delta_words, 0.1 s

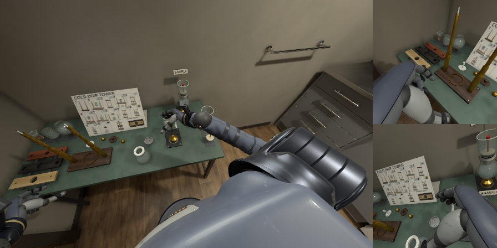R -117 490 381, -82 55 -16, -10 14 99, 96, tips 15 -12 123, 21 106 124, 4 106 125, -13 107 122, -28 104 102. L -511 535 84, 15 77 62, 97 0 -23, 49, tips 15 -3 125, 15 -90 125, 6 -44 74, -10 -40 66, -21 -39 59. Head -33 53. Camera 803, 0 80 61, 100 0 0

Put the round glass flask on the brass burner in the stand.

R left 36 down 35 near 16 tipaway 2 ccw 4 tipright 1t500500500 L right 0 tipaway 0t500500500i500500500m500500500r500500500l500500500
